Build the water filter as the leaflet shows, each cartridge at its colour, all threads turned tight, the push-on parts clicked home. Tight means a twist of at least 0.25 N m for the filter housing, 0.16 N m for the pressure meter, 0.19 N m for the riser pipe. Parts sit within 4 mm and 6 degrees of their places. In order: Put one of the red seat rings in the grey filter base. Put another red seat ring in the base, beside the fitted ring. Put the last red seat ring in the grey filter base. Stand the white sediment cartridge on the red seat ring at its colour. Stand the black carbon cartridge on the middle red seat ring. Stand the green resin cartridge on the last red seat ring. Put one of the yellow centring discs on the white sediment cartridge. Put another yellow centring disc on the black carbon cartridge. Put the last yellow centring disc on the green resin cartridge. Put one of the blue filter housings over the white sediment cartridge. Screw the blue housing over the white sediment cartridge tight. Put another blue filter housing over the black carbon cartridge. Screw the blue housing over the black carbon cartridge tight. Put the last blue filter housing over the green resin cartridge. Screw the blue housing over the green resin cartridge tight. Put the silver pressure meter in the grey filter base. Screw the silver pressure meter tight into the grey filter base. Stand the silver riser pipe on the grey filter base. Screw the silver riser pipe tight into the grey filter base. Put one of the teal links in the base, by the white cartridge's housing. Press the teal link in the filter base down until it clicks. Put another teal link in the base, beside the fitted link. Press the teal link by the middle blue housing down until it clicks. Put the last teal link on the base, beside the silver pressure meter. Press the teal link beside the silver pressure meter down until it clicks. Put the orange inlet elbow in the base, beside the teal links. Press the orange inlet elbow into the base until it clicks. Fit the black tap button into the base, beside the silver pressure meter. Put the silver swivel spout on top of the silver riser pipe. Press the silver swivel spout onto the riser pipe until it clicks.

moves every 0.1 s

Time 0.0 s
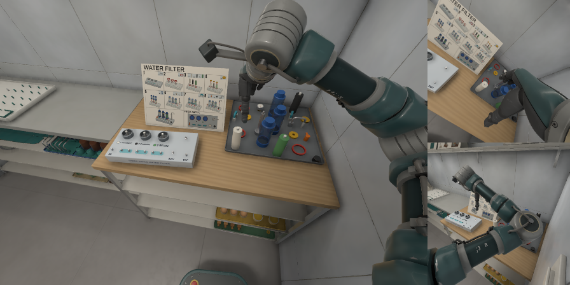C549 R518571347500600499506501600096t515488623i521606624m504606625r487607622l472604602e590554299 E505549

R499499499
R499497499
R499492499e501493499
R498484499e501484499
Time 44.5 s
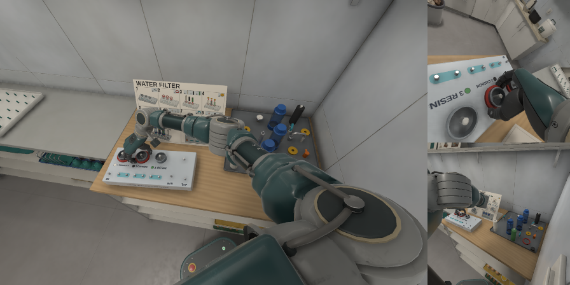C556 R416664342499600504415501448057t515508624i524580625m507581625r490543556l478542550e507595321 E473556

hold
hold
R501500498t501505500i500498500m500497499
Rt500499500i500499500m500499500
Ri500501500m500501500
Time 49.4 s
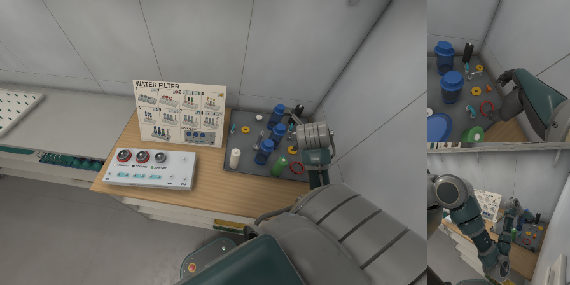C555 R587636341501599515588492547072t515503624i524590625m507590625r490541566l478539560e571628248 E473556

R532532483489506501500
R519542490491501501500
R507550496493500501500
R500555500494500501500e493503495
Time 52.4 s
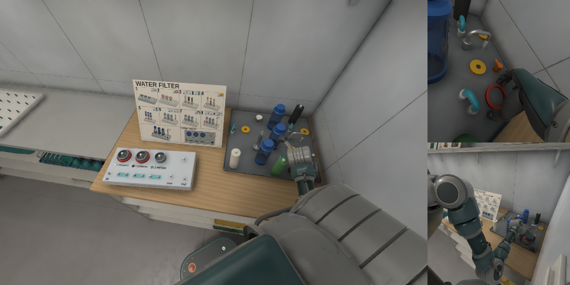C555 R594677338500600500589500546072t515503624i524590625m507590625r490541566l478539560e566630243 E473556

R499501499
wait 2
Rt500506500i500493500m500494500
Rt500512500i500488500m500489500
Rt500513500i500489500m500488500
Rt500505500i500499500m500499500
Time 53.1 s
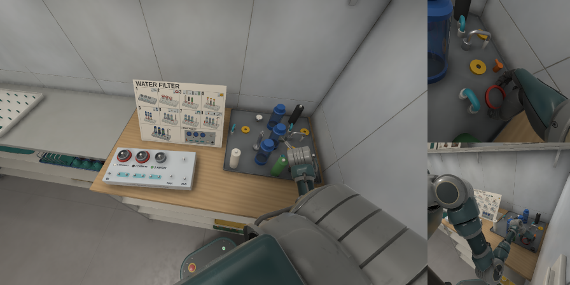C555 R594676338499600500589500546058t515508624i524581625m507582625r490541566l478539560e566630243 E473556

Rt500509500i500498500m500499500r500500498l501501498
Rt500511500i499497500r500500497
Ri499495500m500496500l501501497
R500499500t501511500r500500497
R500492500m500495499r500500497l501500498
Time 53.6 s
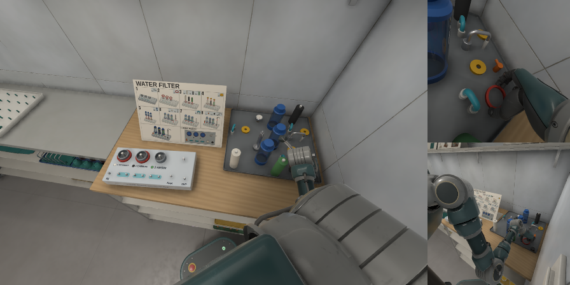C555 R594676338499600500589501546057t515510625i523581625m507583625r490541563l479540557e566630243 E473556

R499481500t501510499i500495499l500500498
R497465500501498500500r500500497l500500498e511495500
R494453501501495500500
R490446504500492500500r500501497l500501498
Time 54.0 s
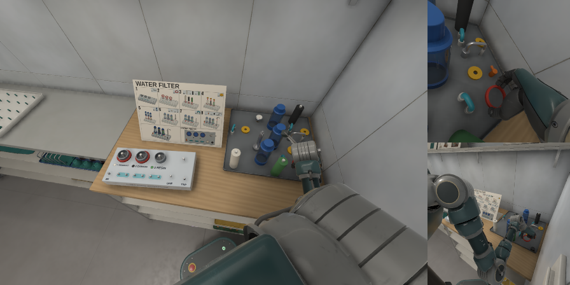C555 R593664339499600501588500548056t515510624i524581625m507582625r490540560l479540554e569628243 E473556

R484446507499490500500
R476449512500489500500e515494520
R468454516500488500500i499495500r500501498l500501498e513495526
R461462519500487500500e509496532
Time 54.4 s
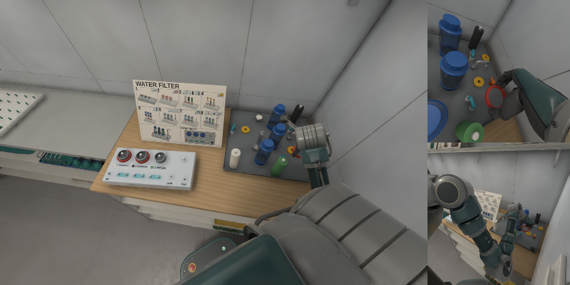C555 R585644343500600501579500561056t515510624i524581625m507582625r490541557l478541553e574626250 E473556

R456469522499485500500
R452477524500485500500
R450483525500484500500
R449490525500484500500
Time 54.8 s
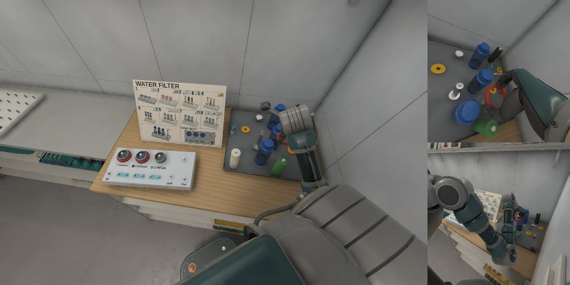C555 R566634352500600501565500576056t515510624i524581625m507582625r490542556l478542551e574626264 E473556

R449494526500483500500
R448498526500483501500
R448500525500483501500e489498530
R447502523500483501500
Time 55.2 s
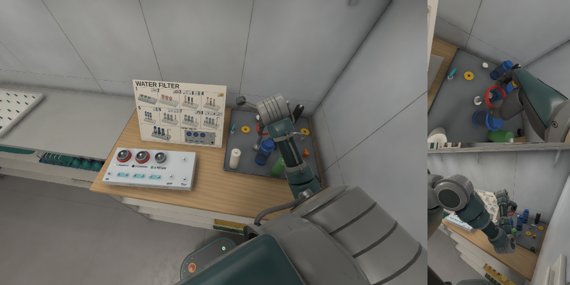C555 R545633363500600500546500589056t515510624i524581625m507582625r490542556l478542551e570625277 E473556

R446503520500482500500
R444504516501482501500
R443504511501482501500
R442504505500483501500
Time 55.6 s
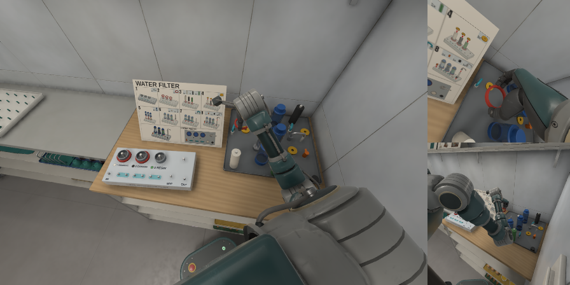C555 R523634370500600500522500597056t515510624i524581625m507582625r490542556l478542551e562625286 E473556

R442504500500483500500
R442504494500483500500
R443504489501483501500
R444504484500484501500
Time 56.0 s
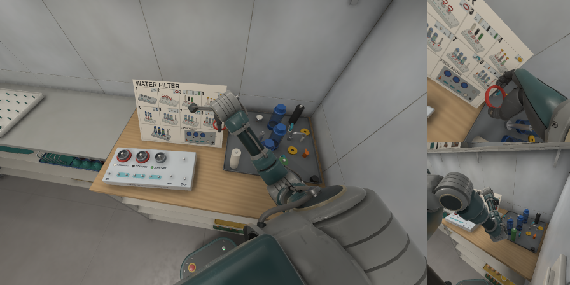C556 R500636368500600500499500600056t515510624i524581625m507582625r490542556l478542551e553626291 E473556

R445504481500485501500
R446504478500486500500
R446505476500487500500
R447506475500487500500e478502501
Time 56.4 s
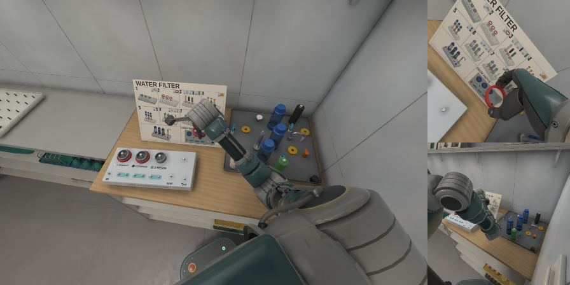C555 R481638361500600500481500598056t515510624i524581625m507582625r490542556l478542551e543627291 E473556

R447507476500488501500
R448509476500490501500
R447510476500491501500t499510500i500495500r499501499e476499503
R447513476e482493513
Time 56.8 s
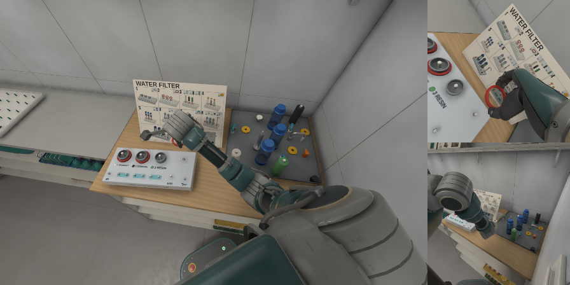C555 R460641351499600499466500594056t515510624i524581625m507582625r490542556l478542551e533628291 E473556

R450517478e486488520
R457524480e487490517
R466528484e489492513
R480528489t502510499e494496506
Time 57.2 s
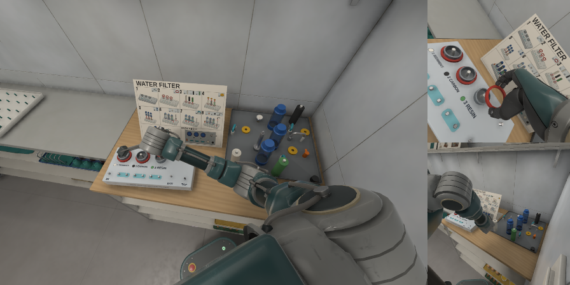C555 R440650342500600500463500593056t514510625i524580625m507582625r489543556l478542551e528624298 E473556

R491523495
R498513498
R500505498
hold
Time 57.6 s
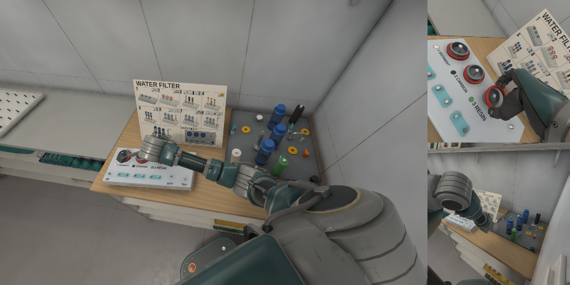C555 R438657341499600499463500593056t515510624i524581625m507582625r489543556l478542551e528624298 E473556

hold
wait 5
R499499499
R497500500
R496500500
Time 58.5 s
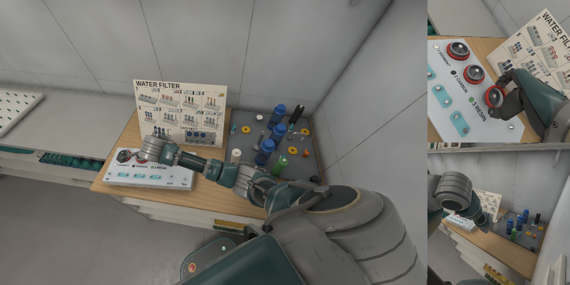C555 R438657341499600499463500593056t515510624i524581625m507582625r489543556l478542551e528624298 E473556

R496500500
R497501500
R498503499
R499505499
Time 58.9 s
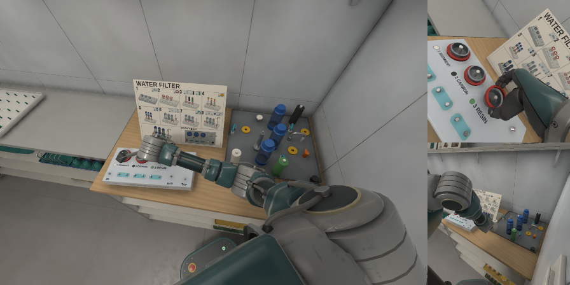C555 R437658342499600499463500593056t515510624i524581625m507582625r489543556l478542551e527624298 E473556

R500505498
R500505499
R500505499
R500506499
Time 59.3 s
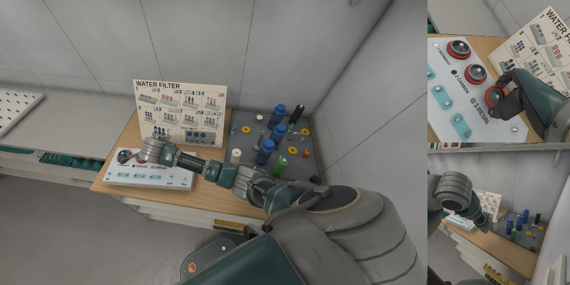C555 R437660342499600499463500593056t515510624i524581625m507582625r489543556l478542551e527624297 E473556

R499506498
R499506498
R500505498
R500505499
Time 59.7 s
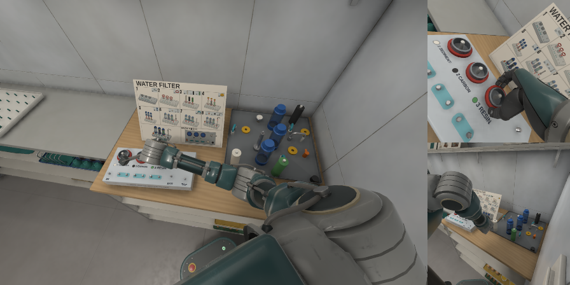C555 R437662342499600499463500593056t515510624i524581625m507582625r489543556l478542551e527625296 E473556

R500505499
R499505499
R500505499
R500504499
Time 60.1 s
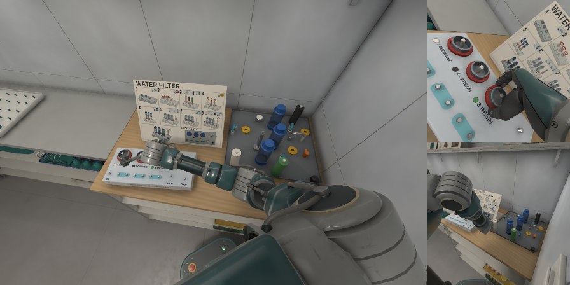C555 R437664342499600500463500593057t515510624i524580625m507582625r489543556l478542551e527625296 E473556

R500500499
hold
hold
hold
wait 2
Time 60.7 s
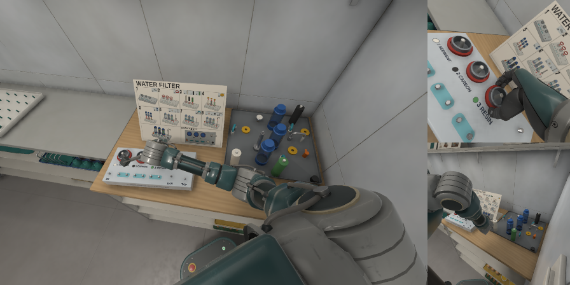C555 R437664342499600499463500593057t515510624i524581626m507583625r489543556l478542551e527625296 E473556

Rt500509500i499496500m500497500
Rt500504500i500498500m500499500
Rt500499500i500501500m500501500
R500499499t500499500i500501500
R501494499t500498500i500502500m500502500
R503488499t500498500i500503500m500502500
R513484501t500496500i500505500m500505500r500500501
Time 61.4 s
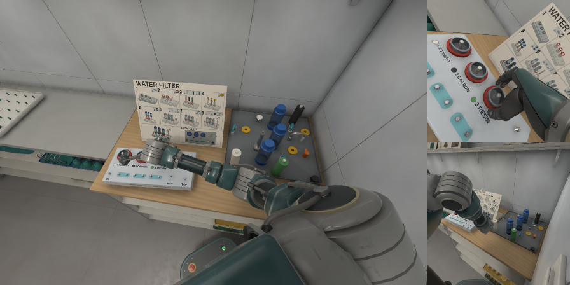C555 R438661342499600499463500593062t515507624i524584626m507585625r489543556l478542551e527625296 E473556

R525484503500502500500t500495500i500507500m500506500r500499502l500500503
R539484505500506499500r500498506l501498505
R547484506500510499500t500498500r500499504l500499503
R552485507501513500500r500499506l501498505
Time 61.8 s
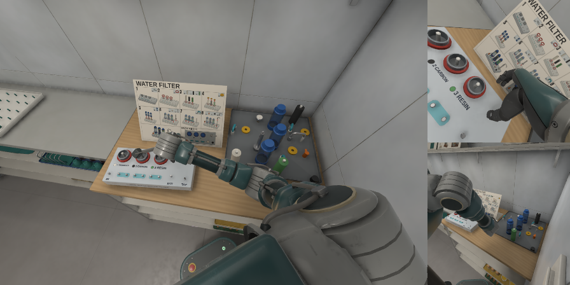C555 R451656344499600500470500595072t515503624i524590626m507590625r490541560l478540555e537625296 E473556

R553486507501516500500r500499505e534498497
R553487507500517499500
R553487506500518499500l500500502
R553488502500519499500r500500501
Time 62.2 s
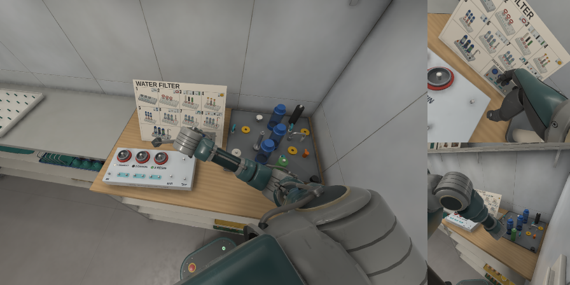C555 R472651348499600500492500600072t515503624i524590626m507590625r490540565l479539559e551625294 E473556

R553488497500520499500
R553488491500519499500
R553487488500519499500e530496487
R553488487500517499500
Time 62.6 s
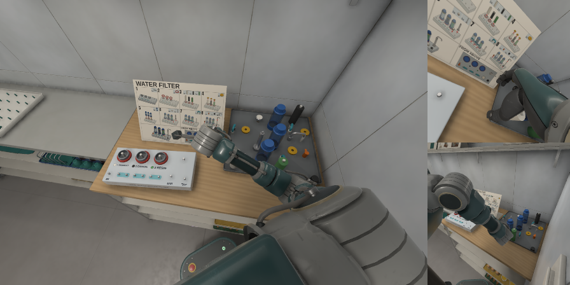C555 R497645345500600501522500597072t515503624i524590626m507590625r490540566l478539560e562624289 E473556

R552488488500516499500
R550489488500513499500
R546490488500510499500
R534494491
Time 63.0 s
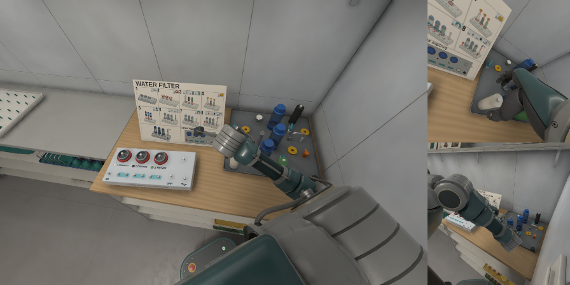C555 R516641341500600500538499593072t515503624i524590626m507590625r490540566l478539560e575621282 E473556

R521497494
R509499497
R503500498
hold
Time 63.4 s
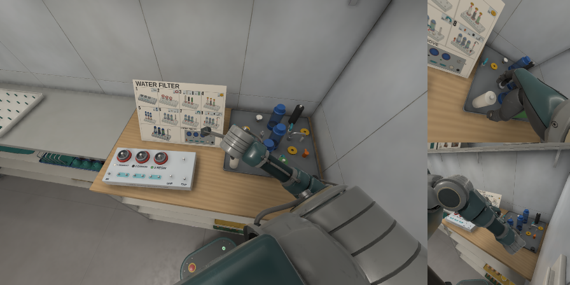C555 R520641341501600500538499592072t515503624i524590626m507590625r490540566l478539560e580619279 E473556

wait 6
R499500498
hold
hold
R500499498
hold
hold
R499507499500501501500t500505500i500496500m500495500
